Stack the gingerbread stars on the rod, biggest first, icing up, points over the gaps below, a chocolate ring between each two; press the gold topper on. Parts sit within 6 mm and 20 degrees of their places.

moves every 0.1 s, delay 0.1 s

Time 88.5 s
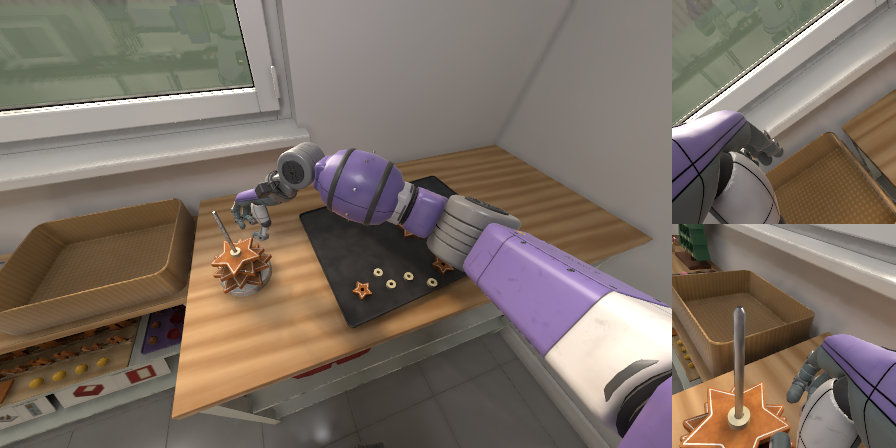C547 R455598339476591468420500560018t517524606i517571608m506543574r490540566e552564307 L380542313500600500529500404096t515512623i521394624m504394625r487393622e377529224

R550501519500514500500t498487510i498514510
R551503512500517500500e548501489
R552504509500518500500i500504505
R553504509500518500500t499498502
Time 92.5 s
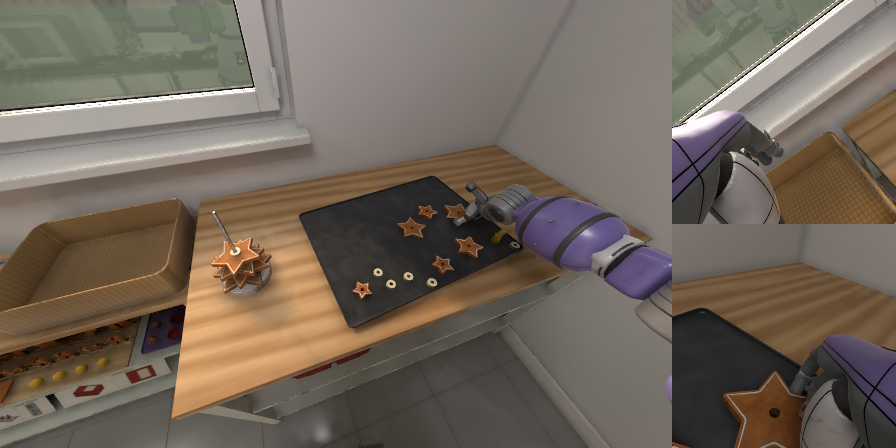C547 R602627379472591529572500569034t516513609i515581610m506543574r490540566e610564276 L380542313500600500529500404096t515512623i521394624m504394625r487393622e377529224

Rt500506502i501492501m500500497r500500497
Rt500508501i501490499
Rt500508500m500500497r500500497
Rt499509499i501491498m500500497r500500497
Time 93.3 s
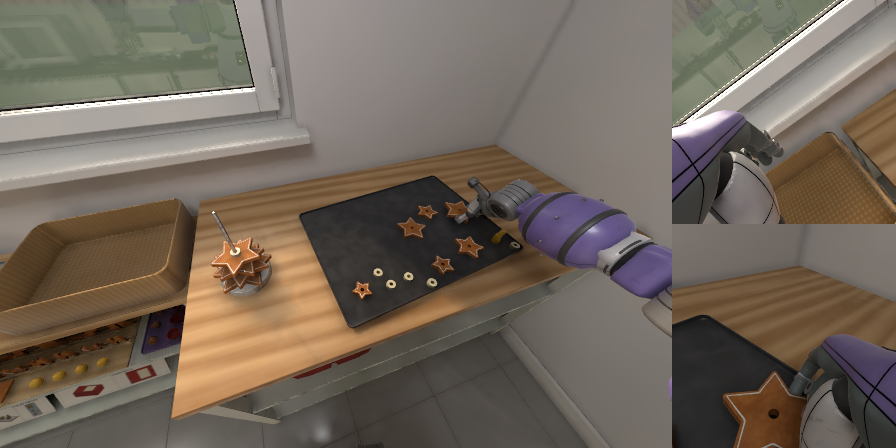C547 R602622379472592529573500569032t515514611i515579611m506543568r490540560e611562276 L380542313500600500529500404096t515512623i521394624m504394625r487393622e377529224

R488461497500495500500t501509499m500500497r500501497
R472468494500489500500
R461477492500484500500m500500497r500501498
R456482491500482500500e504491500
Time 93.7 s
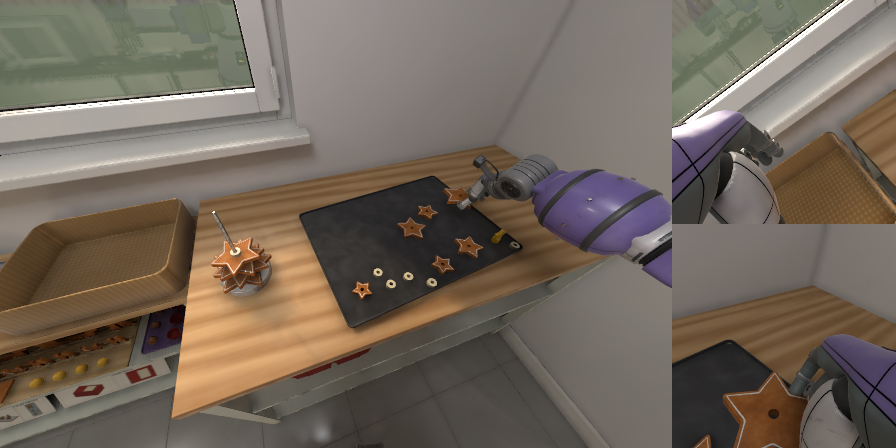C547 R593607378469591526565500576032t515514611i515579611m506543565r490542557e614557274 L380542313500600500529500404096t515512623i521394624m504394625r487393622e377529224

R453485491500481501500
R452486490499481501500m500502499r500501499
R453486490499481500500
R453486491500481500500
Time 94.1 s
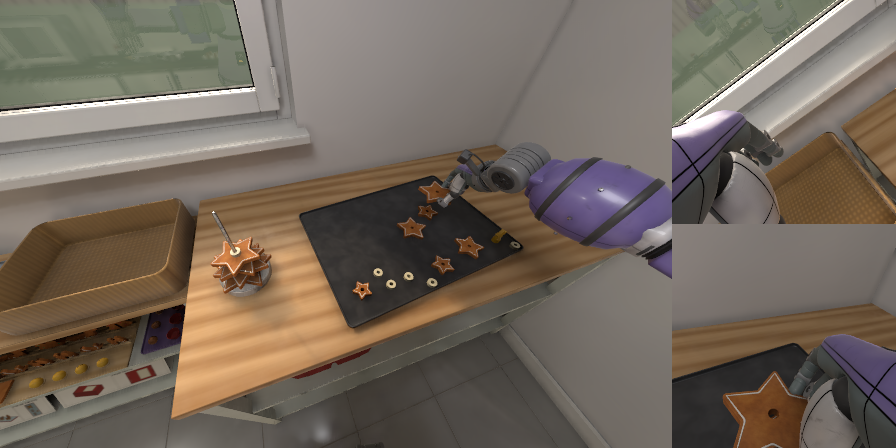C547 R572600373463592516540500591033t515514611i515579611m506544563r490543556e615554274 L380542313500600500529500404096t515512623i521394624m504394625r487393622e377529224

R452486491500481501500
R451485490500481501500
R452485491500481500500e489499514
R452486490500480500500e487499517
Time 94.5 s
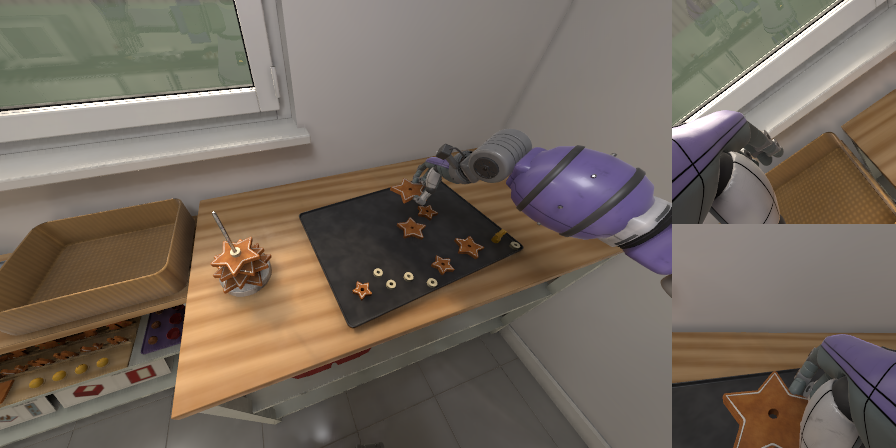C547 R551593368460591505512500599033t515514611i515579611m506545563r490543555e612555279 L380542313500600500529500404096t515512623i521394624m504394625r487393622e377529224

R453486491500481501500e485501518
R451487490499481501500e482502520
R452484491500481500500
R452485491500481500500
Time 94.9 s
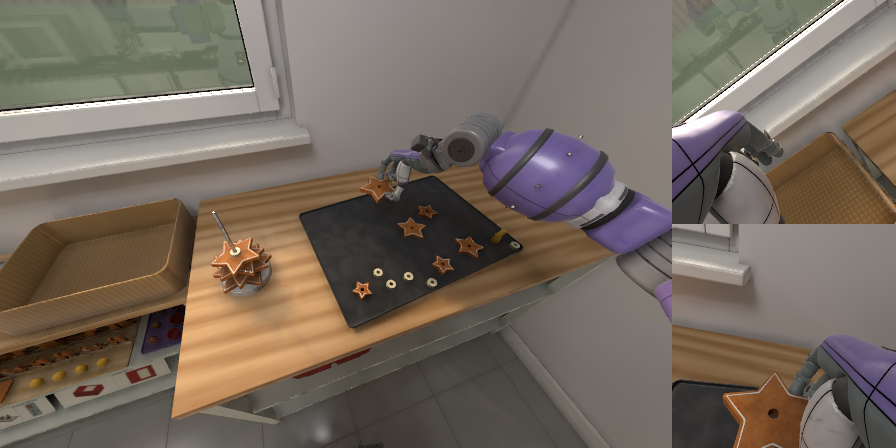C547 R530587364460591493483500599033t515514611i515579611m506545563r490543555e605555287 L380542313500600500529500404096t515512623i521394624m504394625r487393622e377529224

R451485491500481501500
R452486490500481500500
R452486490500481500500
R452485491500482501500
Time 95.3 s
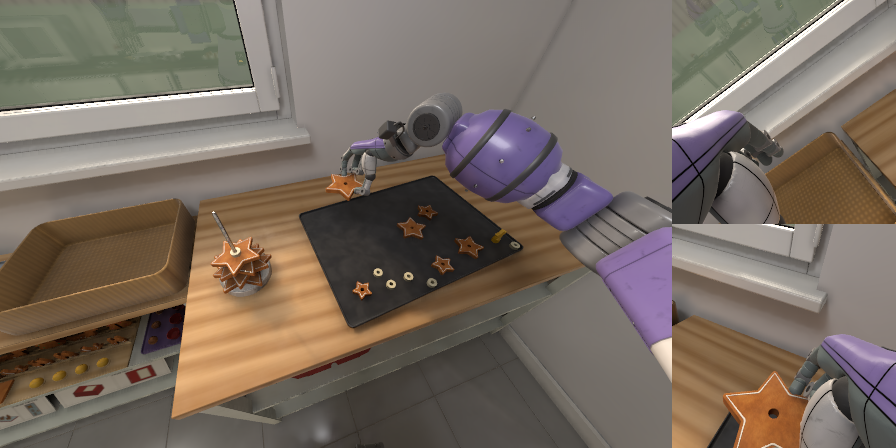C547 R508581359464592482455500589033t515514611i515579611m506545563r490543555e594555297 L380542313500600500529500404096t515512623i521394624m504394625r487393622e377529224

R451485490500481501500
R451485490500481500500e460490520
R451486490500481500500e458488519
R450486490500481500500
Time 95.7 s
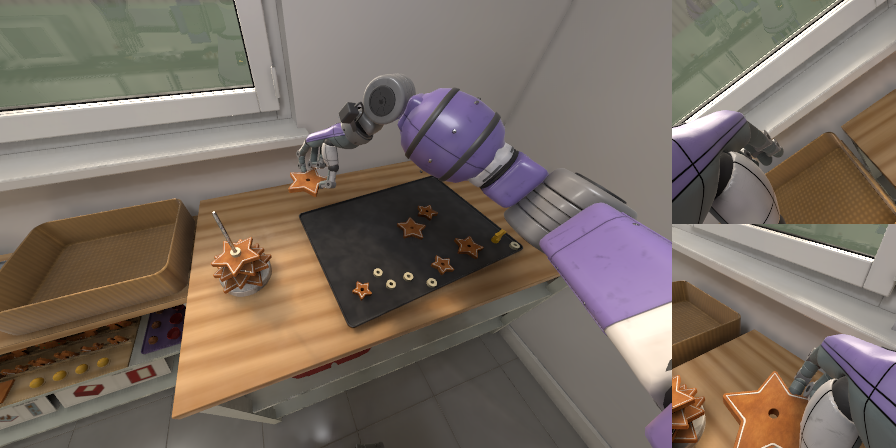C547 R487574354471591472431500572033t515514611i515579611m506545563r490543555e577553306 L380542313500600500529500404096t515512623i521394624m504394625r487393622e377529224

R452489488500482500500t502509498
R452489485500482500500
R455494483500483500500
R461498483500484500500
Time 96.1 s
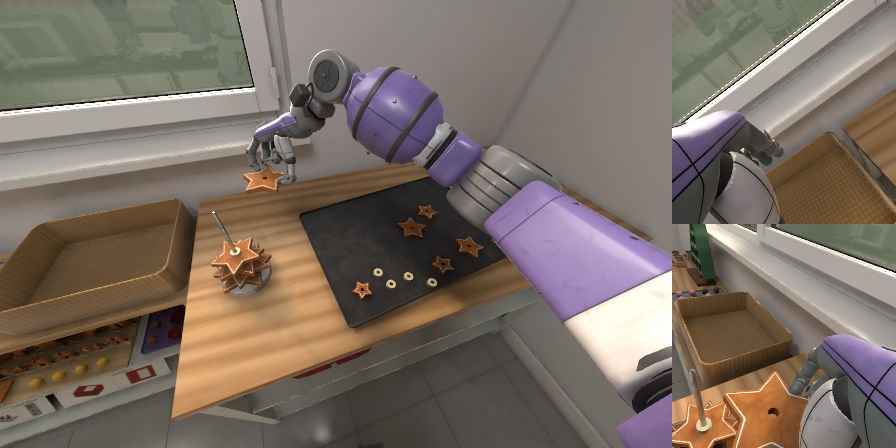C547 R466569348480591464413501550033t516514611i515579611m506545563r490543555e557548312 L380542313500600500529500404096t515512623i521394624m504394625r487393622e377529224

R476500489501490501500
R490500495
R499500500500500500500
hold
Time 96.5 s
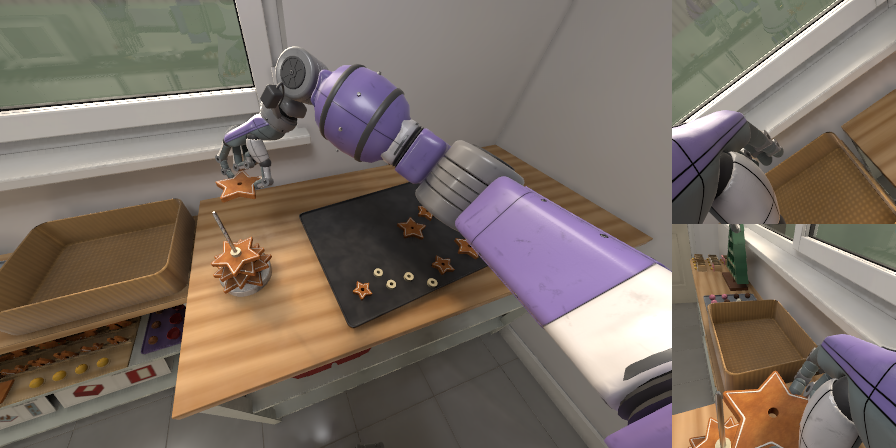C547 R457569344484591463408500539033t516514611i515579611m506545563r490543555e545547312 L380542313500600500529500404096t515512623i521394624m504394625r487393622e377529224

hold
R491500487501499500500
R481500474
R478500470501499499500
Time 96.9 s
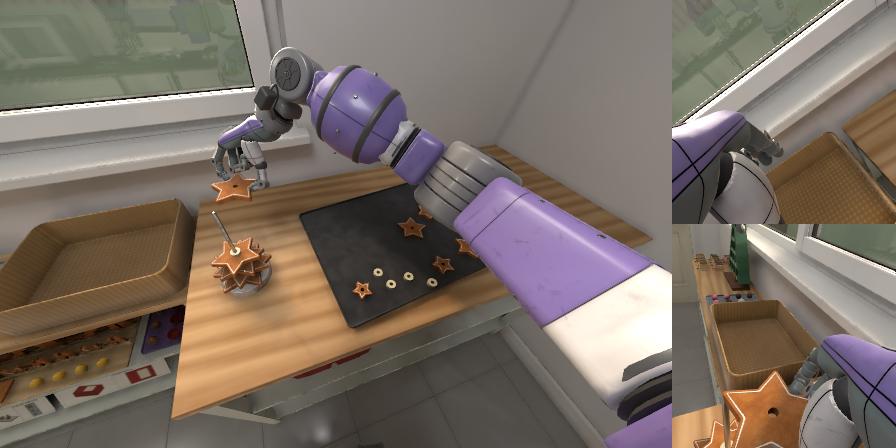C547 R454569340485592463408500538033t516514611i515579611m506545563r490543555e544547312 L380542313500600500529500404096t515512623i521394624m504394625r487393622e377529224

R481500474501498499500e494499499
R487502483
R493504491
R498507498
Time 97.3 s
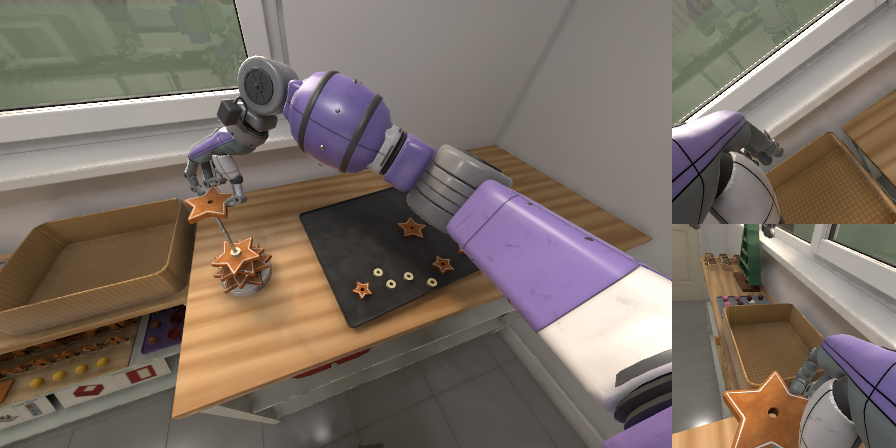C547 R447570331486592464407500536033t516514611i515579611m506545563r490543555e542548311 L380542313500600500529500404096t515512623i521394624m504394625r487393622e377529224

R500508500
R500509500
R500510500t499508499
R501520500
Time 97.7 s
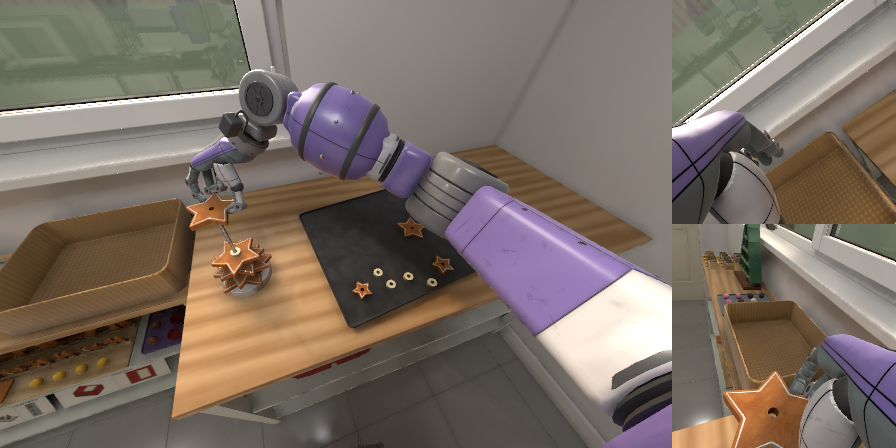C547 R447574330486592464407500536033t516514611i515579611m506545563r490543555e542550311 L380542313500600500529500404096t515512623i521394624m504394625r487393622e377529224

R501531500
R500537501
R500541500
R500541500
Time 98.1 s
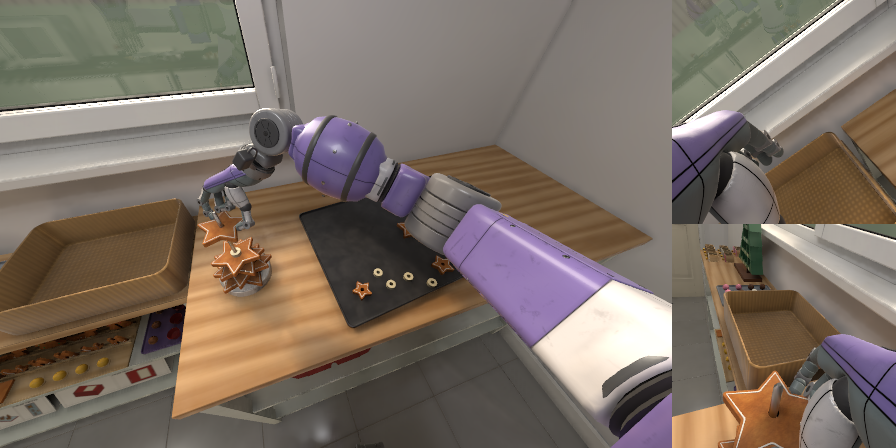C547 R447587331486592464407500536033t515514611i515579611m506545563r490543555e542556309 L380542313500600500529500404096t515512623i521394624m504394625r487393622e377529224

R500538500
R500527500e501510496
R500518500t500506499i501493499
R501507501t500502500i500498500
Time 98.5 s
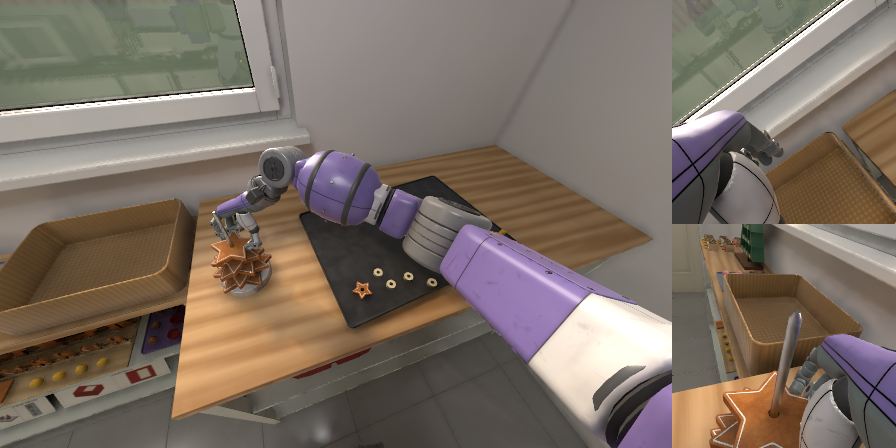C547 R447602330486592464407500536033t515514611i515579611m506545563r490543555e542564306 L380542313500600500529500404096t515512623i521394624m504394625r487393622e377529224

Rt500499501i500500501
R500500500t500499502i500501502
R500500500t500498504i500502504
Rt500499504i500502505
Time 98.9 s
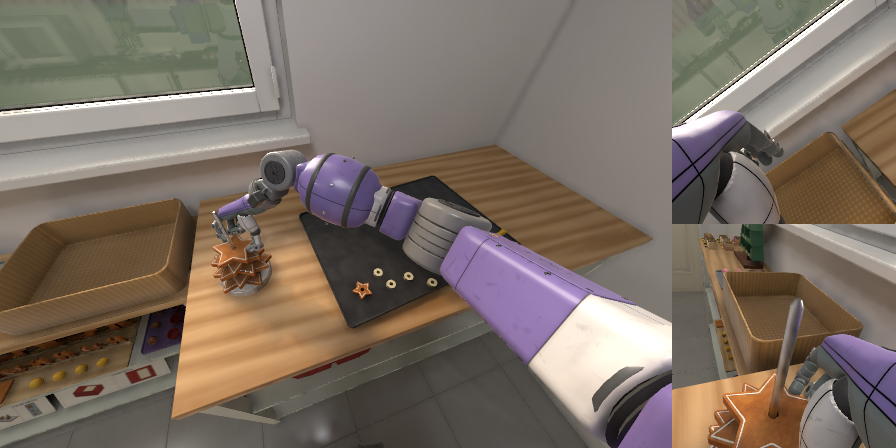C547 R447603330486592464407500536036t515512612i515581613m506545563r490543555e542564306 L380542313500600500529500404096t515512623i521394624m504394625r487393622e377529224

Rt500499504i500502505
R500498501t500498503i500502503m500499504r500499503
R503487508t500497502i500502501m500499506r500499505
R508477516r500499506
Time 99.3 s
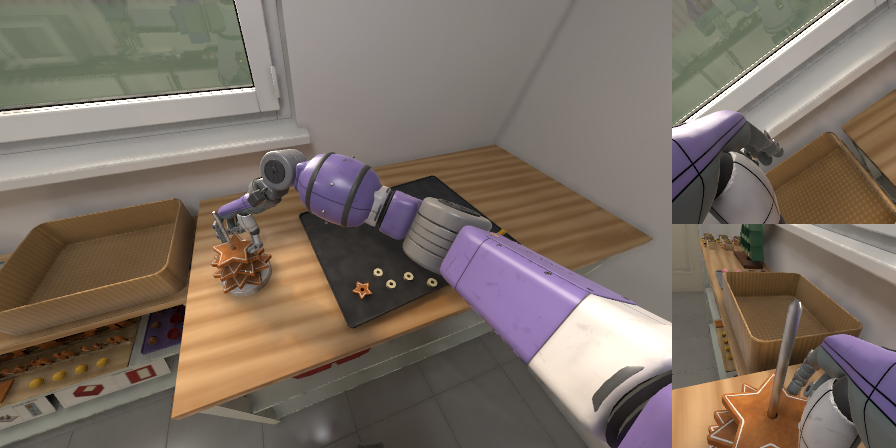C547 R447602331486592464407500536039t515511617i515584618m506545564r490543557e542564306 L380542313500600500529500404096t515512623i521394624m504394625r487393622e377529224

R518481528t500498500m500500506r500499505
R530493535500499500500t500501497i500498496m500499507r500498506
R542503525t501509489i501492489
R549510509500498500500t501512489i501489490
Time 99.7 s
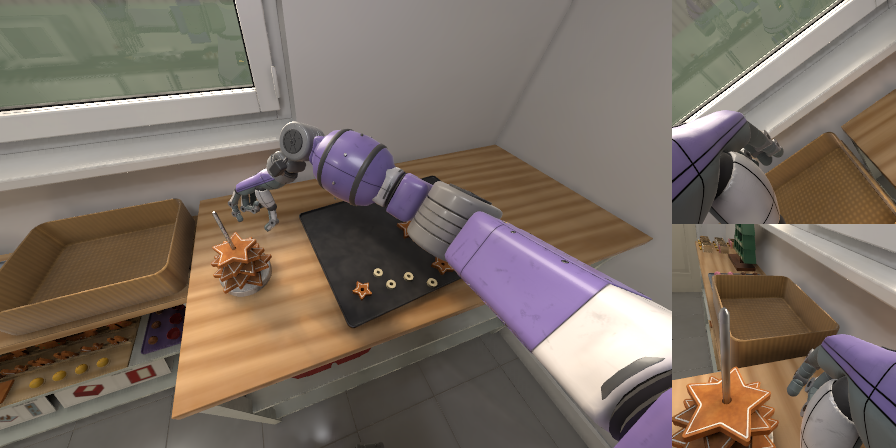C547 R457596343486592464407500536039t515510616i515583616m506544573r490541564e544559308 L380542313500600500529500404096t515512623i521394624m504394625r487393622e377529224

R553515498t501511492i502489493e546511494
R552516492499498500500t500500501i500501500
R553517490499497500500t500502499i500496499m500500498r500500499
R552517490t500502499i500498500m500500499r500500501
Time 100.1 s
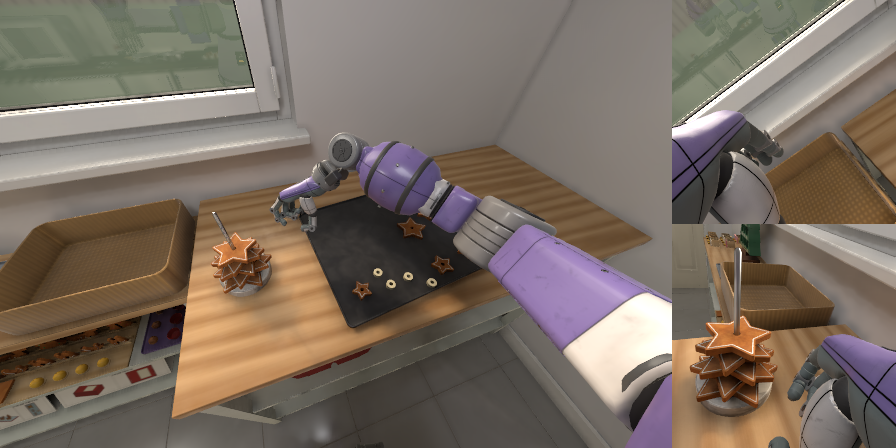C547 R481602342487592463406500533024t516519608i516575608m506543575r490540566e562564306 L380542313500600500529500404096t515512623i521394624m504394625r487393622e377529224

R551516491499498500500t500500498
R551517491499497500500t500502499i500498500m500500501r500500501
R552517490i500496499m500501500r500500499e537502481
R552517491499498500500t501500500i500499500m500500501r500500499e535500481
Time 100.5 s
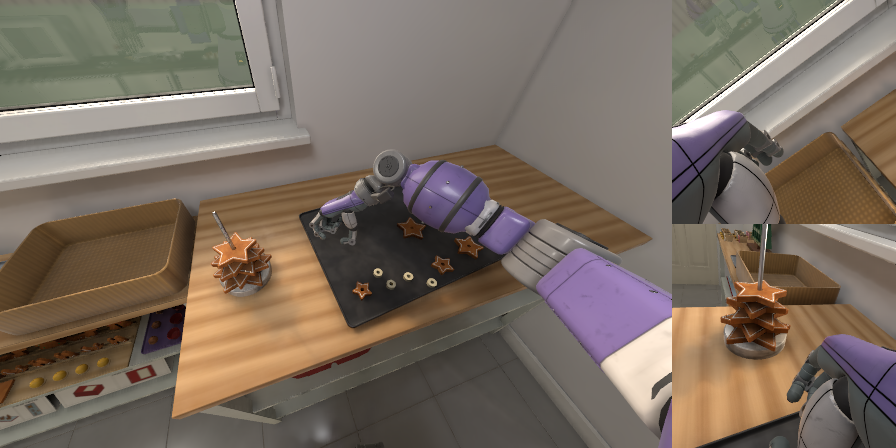C547 R504610338488592463405500530021t516521606i517571608m506543574r490540566e580568298 L380542313500600500529500404096t515512623i521394624m504394625r487393622e377529224

R552517491499497500500t500501500i500499500e531500480
R552517491t501501500i500502500r500500501
R545514492499498500500i500501500
R538512493t500501500
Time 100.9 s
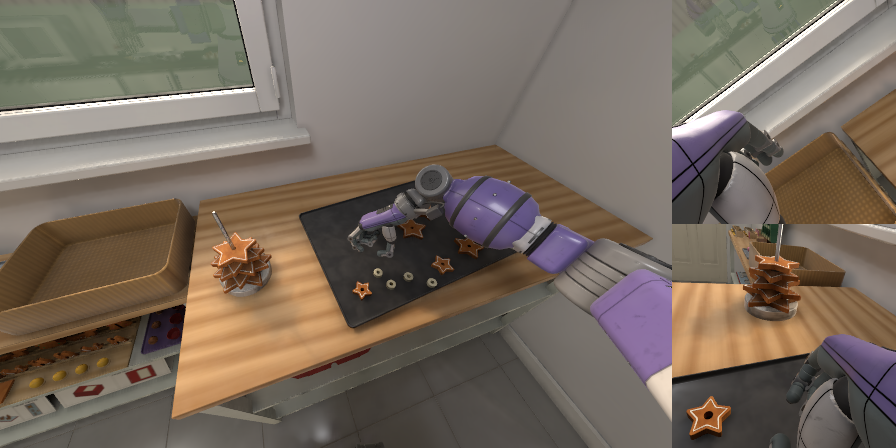C547 R526617334489592462404499527019t517523606i517570607m506543575r490540566e595568289 L380542313500600500529500404096t515512623i521394624m504394625r487393622e377529224

R522507496
R507502499
hold
hold
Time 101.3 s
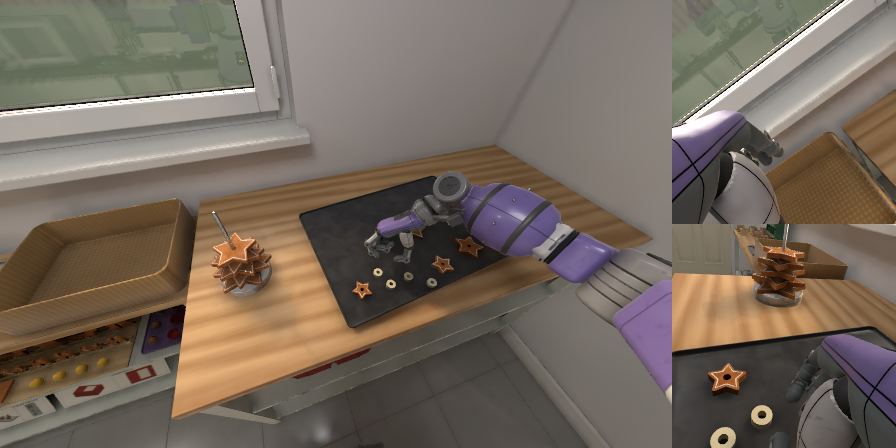C547 R534619332489591461404500526018t517524606i517570607m506543575r490540566e600568284 L380542313500600500529500404096t515512623i521394624m504394625r487393622e377529224

R493506492
R487511485
R488513487
R493513493
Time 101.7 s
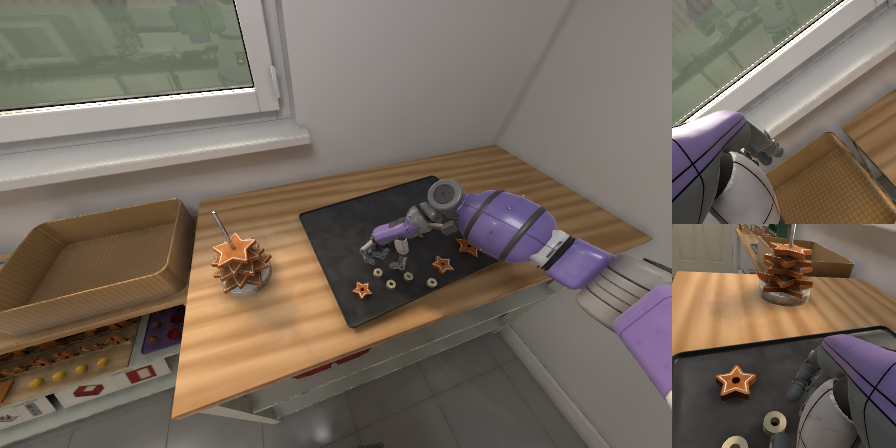C547 R531622328489591461403500526018t517524606i517570607m506543575r490540566e600569283 L380542313500600500529500404096t515512623i521394624m504394625r487393622e377529224

R496514496
R499513498t500503500i500497500
R500509500t501505500i501495500
hold
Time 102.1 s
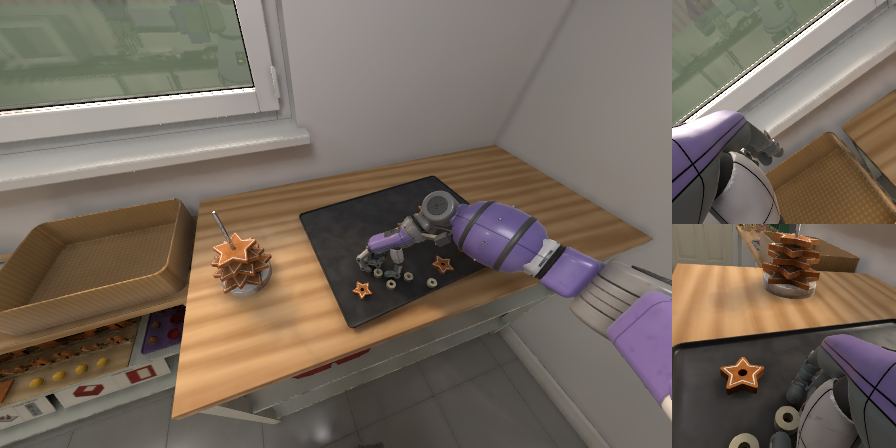C547 R529628326489591461403500526016t517525606i517569607m506543575r490540566e599572282 L380542313500600500529500404096t515512623i521394624m504394625r487393622e377529224

R500502500i500495500
Ri500495500
hold
Rt499502500i500495500
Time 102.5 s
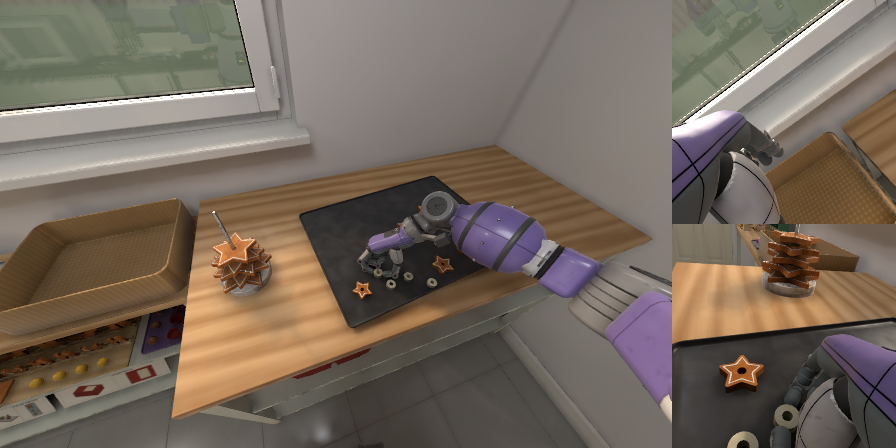C547 R529628327489591461403500526010t518528606i518564608m506543574r490540566e599572282 L380542313500600500529500404096t515512623i521394624m504394625r487393622e377529224

R500500500t499499500i500499500
R500490500t499502499i500498499m500500499r500500499
R497477500t500504498i501496497m500500497r500500497
R486467501500503500500i501497498e504487506
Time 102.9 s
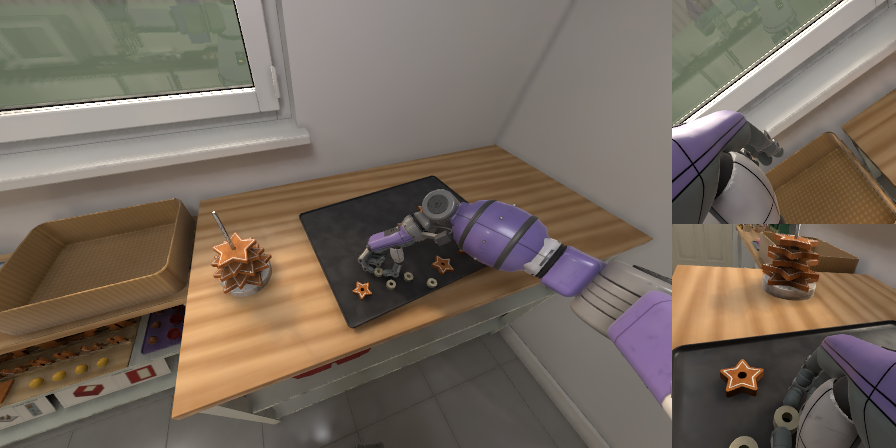C547 R529625327489591461403500526009t517528606i518562608m506543574r490540566e599572282 L380542313500600500529500404096t515512623i521394624m504394625r487393622e377529224

R473464501500506500500t500502500i500497500m500500497r500500497
R463464502500508500500t500501500i500497499m500500497r500500497
R458466502499509500500m500500497r500500497
R457467502500509500500i501496498m500500497
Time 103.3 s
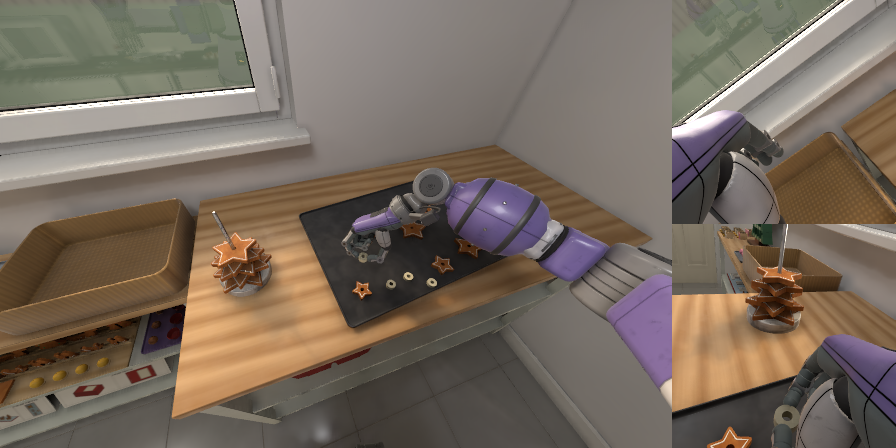C547 R516610327486591462406500535008t518530606i518562608m506543570r490540562e599567286 L380542313500600500529500404096t515512623i521394624m504394625r487393622e377529224

R455466502500509501500r500501498
R455466502500510501500m500501498
R455466502500510500500i500497499
R456466502500510500500r500501499
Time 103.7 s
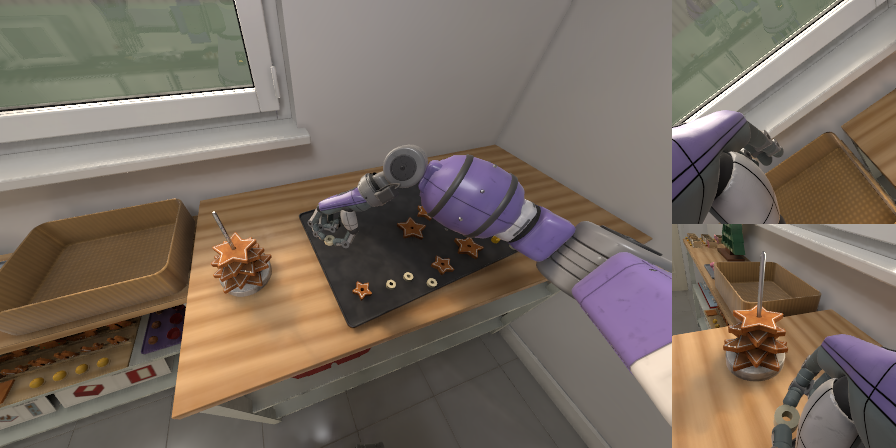C547 R497595328481591464412500548008t518530606i518562608m506544567r490541560e590565294 L380542313500600500529500404096t515512623i521394624m504394625r487393622e377529224

R456466501500510500500e471486522
R456467502500510500500
R456468502500510501500
R453471501500510501500
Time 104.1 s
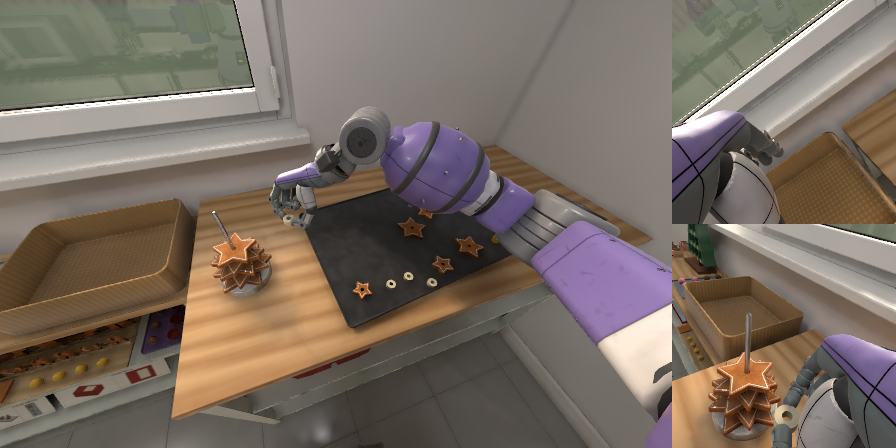C547 R477580329476591467420500560008t518530606i518562608m506544567r490542559e577560304 L380542313500600500529500404096t515512623i521394624m504394625r487393622e377529224

R452477500500510500500
R453486499500509500500
R458493499501508500500t501502499i501496498
R475498499501505500500i501495498m500500498r500500499
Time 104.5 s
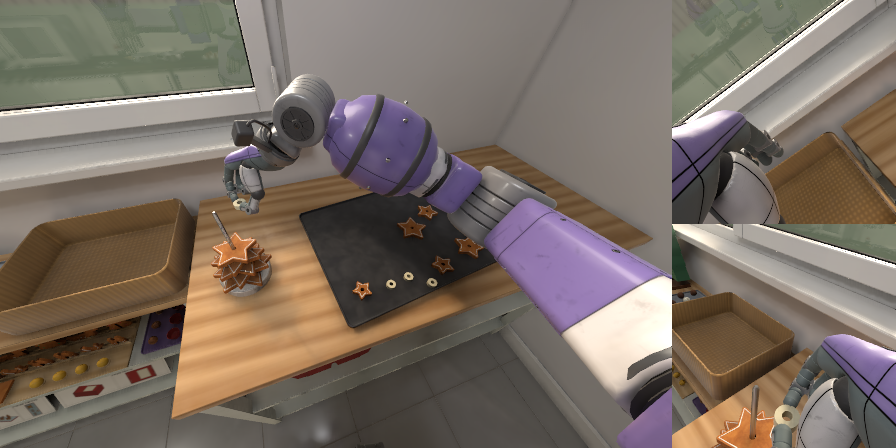C547 R456572329472591471430501571008t518530606i518562608m506544567r490542559e558554310 L380542313500600500529500404096t515512623i521394624m504394625r487393622e377529224

Rt501503499r500501498
R500500500500500501500t500502499m500500497
Rt499501499i500497498m500500499
R499500500m500500501r500499501
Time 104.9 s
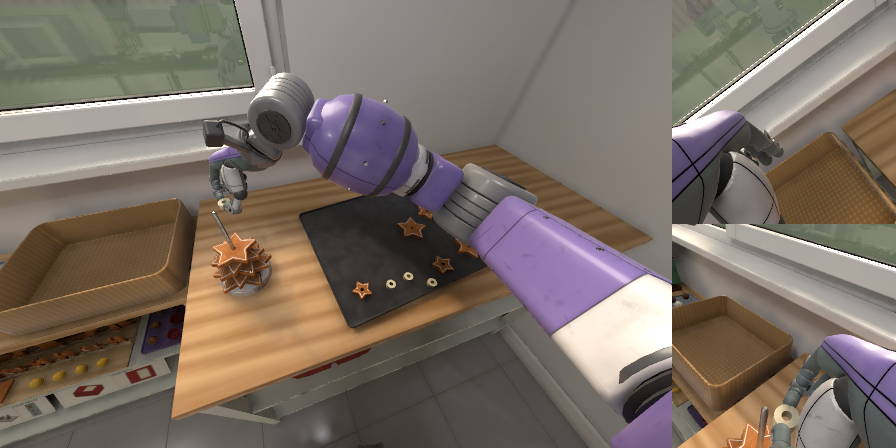C547 R452571329470591472432500573008t519530606i518562608m506544564r490543557e552554310 L380542313500600500529500404096t515512623i521394624m504394625r487393622e377529224

R490500497
R481501495m500500502r500499502
R485503497
R493506499
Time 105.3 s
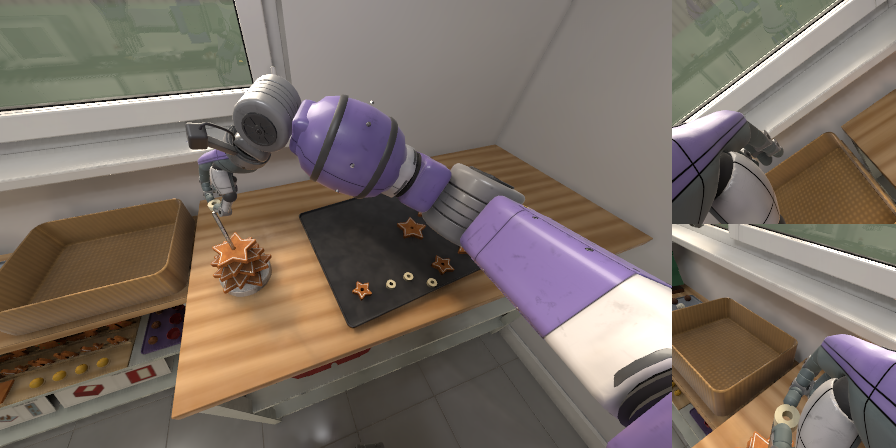C547 R447572328470591472431500573008t518530606i518563608m506544566r490542559e549554310 L380542313500600500529500404096t515512623i521394624m504394625r487393622e377529224

R498508500
R500509500e502502499
R500515499e503505498
R500522500e503510497
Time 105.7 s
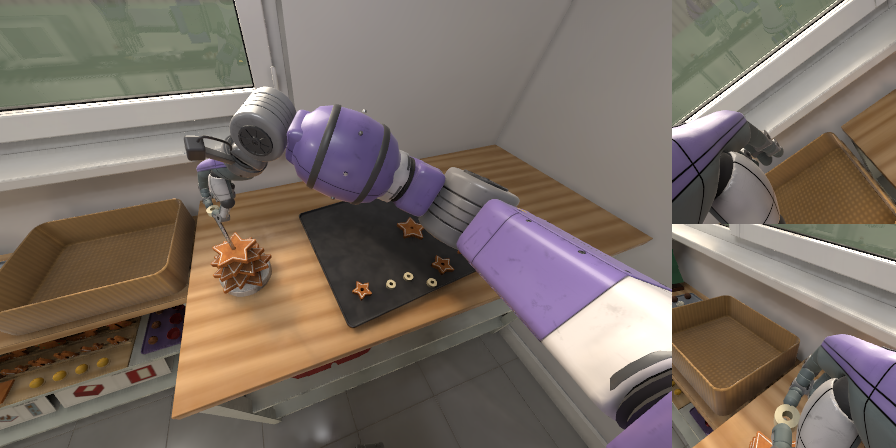C547 R446575328470591472431500573008t518530606i518563608m506544566r490542559e547555310 L380542313500600500529500404096t515512623i521394624m504394625r487393622e377529224

R500533500
R500540500
R500543500
R501539500
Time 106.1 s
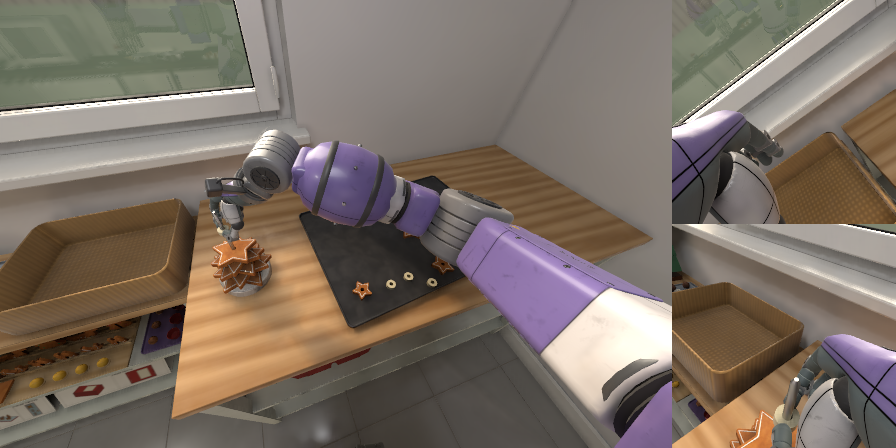C547 R446591328470591472431500573008t518530606i518563607m506544566r490542559e549561308 L380542313500600500529500404096t515512623i521394624m504394625r487393622e377529224

R501529500
R500519500i500497499
Rt500501500i500499500
Rt500499500i500501500
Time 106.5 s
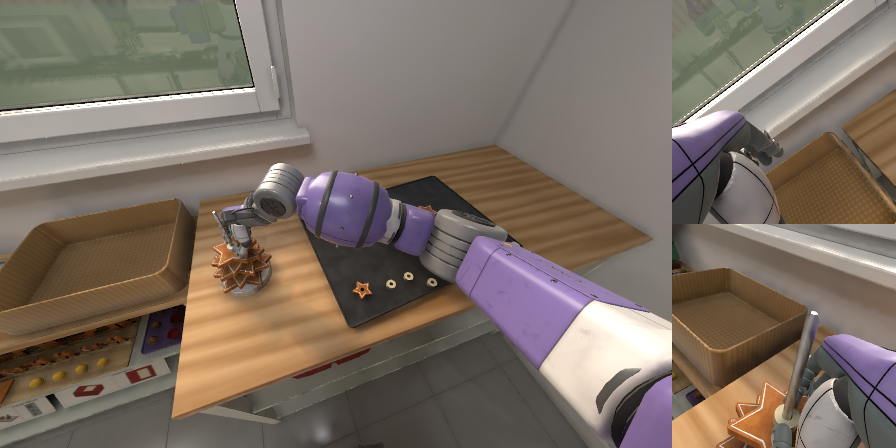C547 R446602328470591472431500573008t518530606i518563608m506544566r490542559e549568304 L380542313500600500529500404096t515512623i521394624m504394625r487393622e377529224

Rt500498500i500501500
Rt500497500i500502499
Rt500497500i500502499
Rt499495500i499506500m500500501r500500501
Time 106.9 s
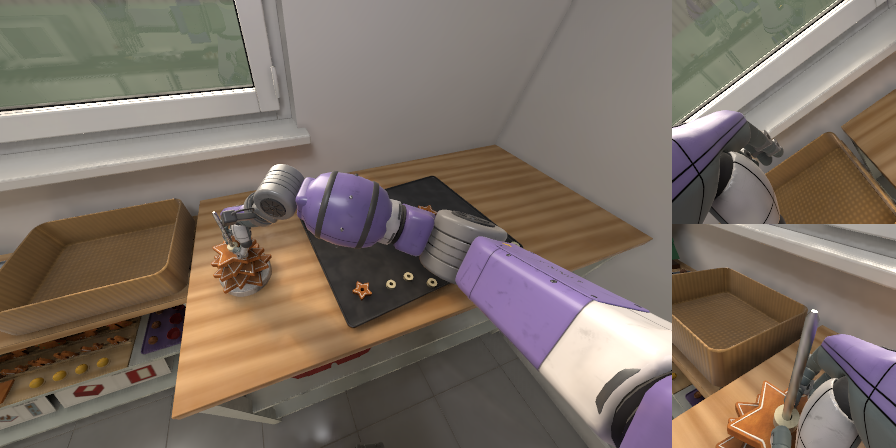C547 R446602328470591472431500573011t518528606i518565607m506544566r490542559e549568304 L380542313500600500529500404096t515512623i521394624m504394625r487393622e377529224

Rm500499504r500499504
Rm500500506r500499505
R503492503m500500506r500499505
R509481508m500500504
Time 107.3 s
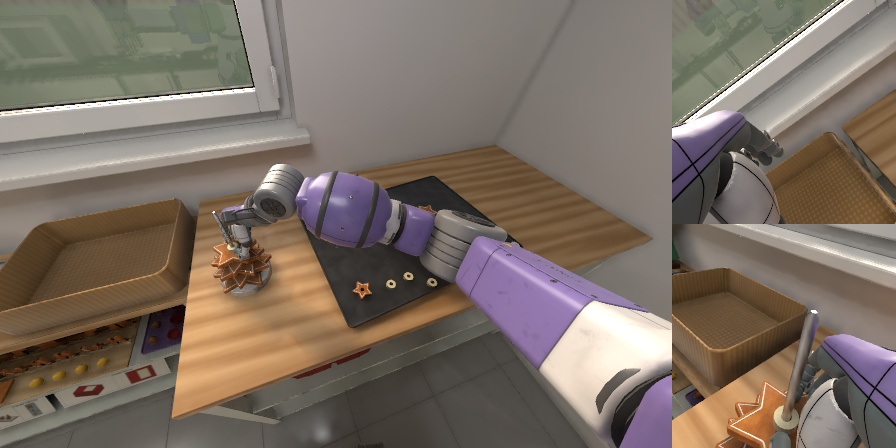C547 R446602328470591472431500573018t517523606i517570608m506544571r490541563e549568304 L380542313500600500529500404096t515512623i521394624m504394625r487393622e377529224

R520479517500501500500r500500502
R533486525500502500500i500501500m500500501e525488505
R542495526500505500500t499494500i499506500e533493501
R547501523500509500500t498488505i498511505e538499495
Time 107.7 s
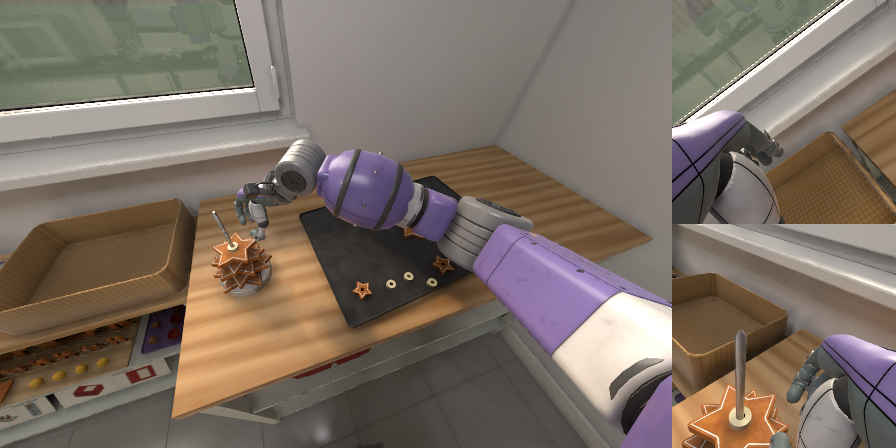C547 R457594337469591473434500575019t517523606i517571608m506544574r490540566e556564306 L380542313500600500529500404096t515512623i521394624m504394625r487393622e377529224

R550507516500512500500t498489506i498511506e541504490
R550510511500514500500e542505486
R552512509499515500500
R550511508500515500500
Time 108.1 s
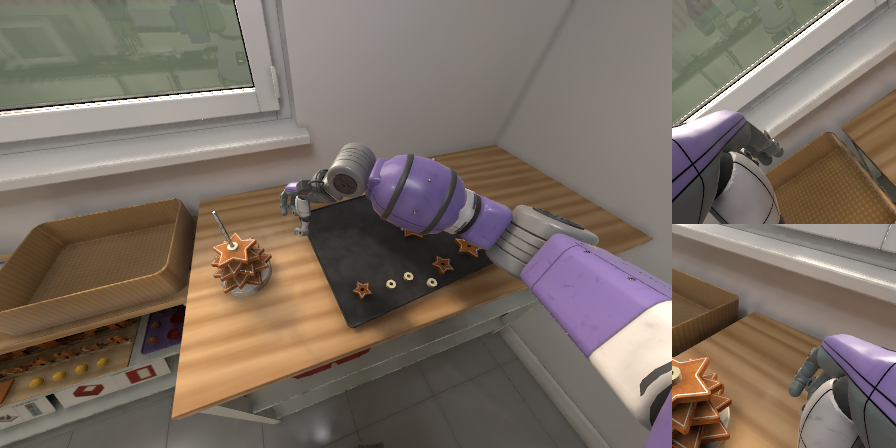C547 R478597343465591480449500586036t515512612i515582614m506544574r490541566e574565302 L380542313500600500529500404096t515512623i521394624m504394625r487393622e377529224

R552513508500516499500
R551513508500516500500
R551512508500516500500
R552512508499516500500e532496478
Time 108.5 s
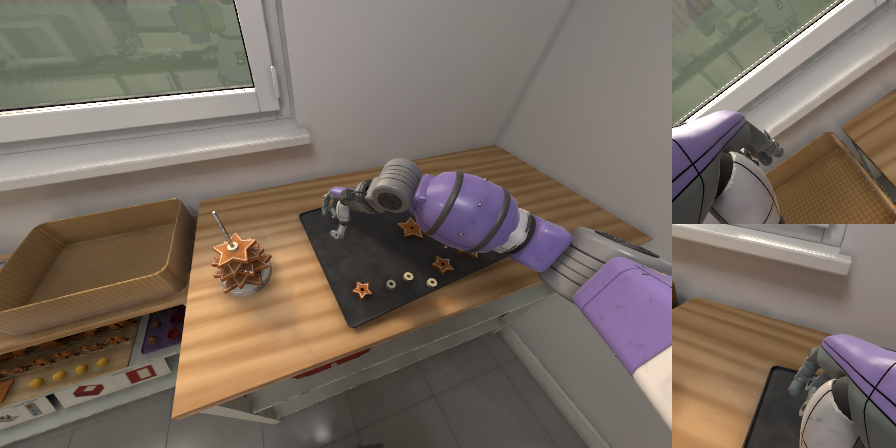C547 R501603347461591489471499596036t515512612i515582614m506544574r490541566e591567293 L380542313500600500529500404096t515512623i521394624m504394625r487393622e377529224

R551512508499516500500e529493479
R551512508500516499500
R550511508500515499500
R551512508500516500500
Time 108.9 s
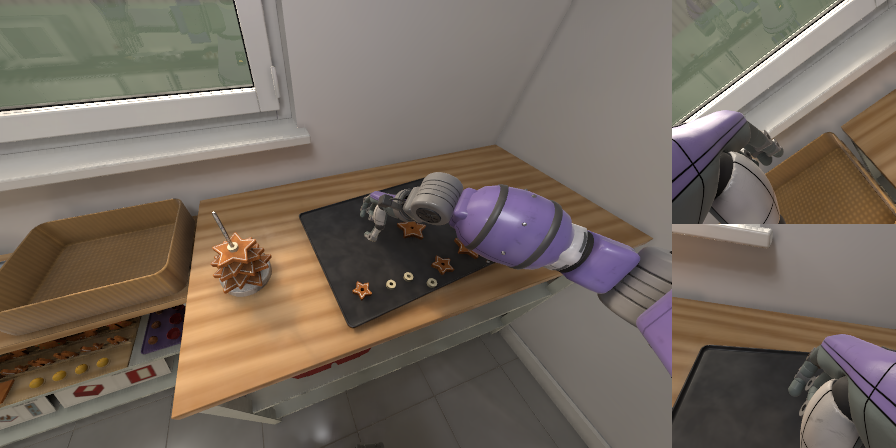C547 R523608351459591498495500600036t515512612i515582614m506544574r490541566e604565283 L380542313500600500529500404096t515512623i521394624m504394625r487393622e377529224

R551512508500516500500
R551513508500516500500
R551512509500516500500
R551512508500516499500e513490485
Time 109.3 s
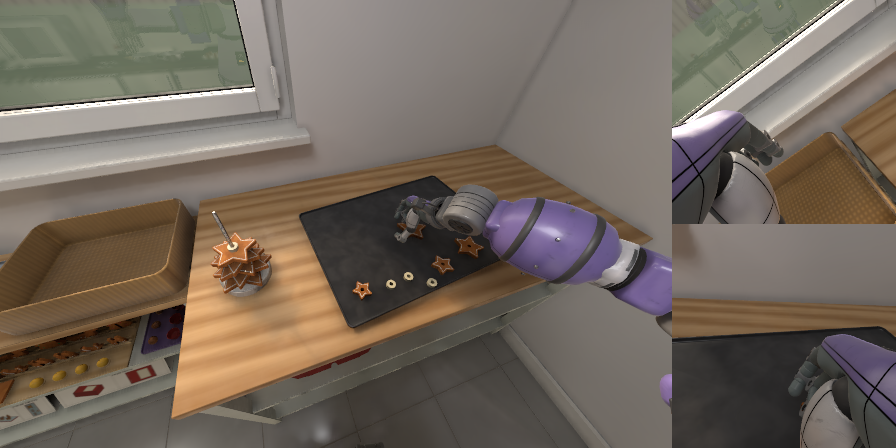C547 R546613355460591508520500598036t515512612i515582614m506544574r490541566e612562273 L380542313500600500529500404096t515512623i521394624m504394625r487393622e377529224

R546511507500514499500
R538509506500512500500
R526507504500509500500
R510502502
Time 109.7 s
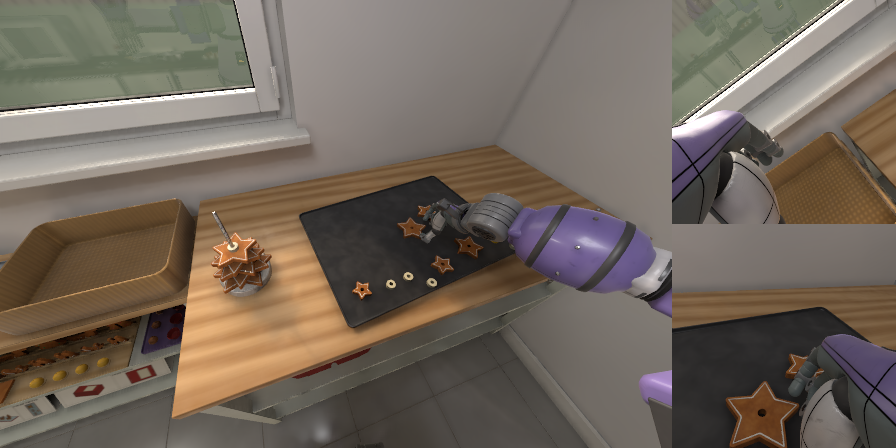C547 R565618358462591515539500592036t515512612i515582614m506544574r490541566e617559268 L380542313500600500529500404096t515512623i521394624m504394625r487393622e377529224

hold
hold
hold
R498501501
R493506508
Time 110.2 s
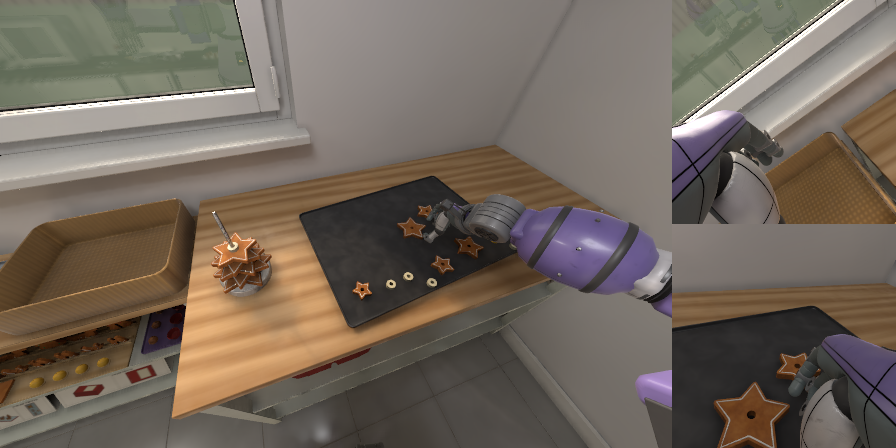C547 R566618359463591516540500592036t515512612i515582614m506544574r490541566e617559267 L380542313500600500529500404096t515512623i521394624m504394625r487393622e377529224

R488511514
R489513513
R494513508
R497513503
